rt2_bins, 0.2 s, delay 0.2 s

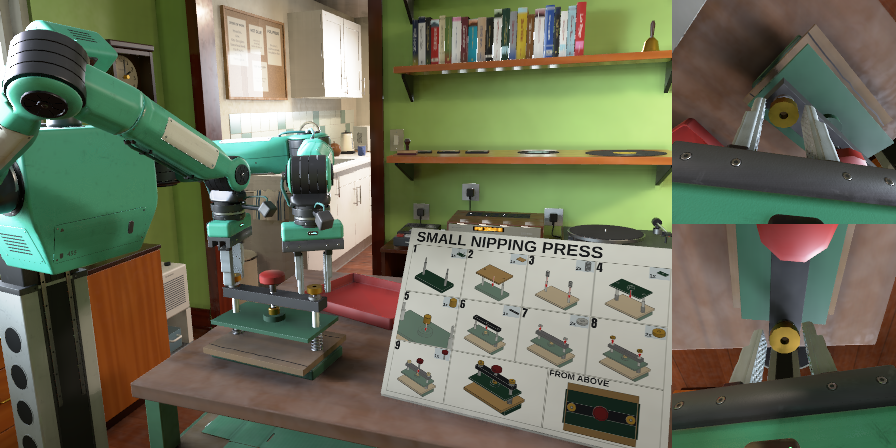R 461 55 159, 0 0 -100, 28 -96 0, 38. L 651 59 162, 0 0 -100, -81 -59 0, 38. Base. Camera 1169 -757 483, -49 85 -21, 87 49 -3

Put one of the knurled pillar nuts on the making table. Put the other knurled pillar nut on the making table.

0 128 128 128 128 128 50 199 128 128 128 128 128 50 200 128 128 128
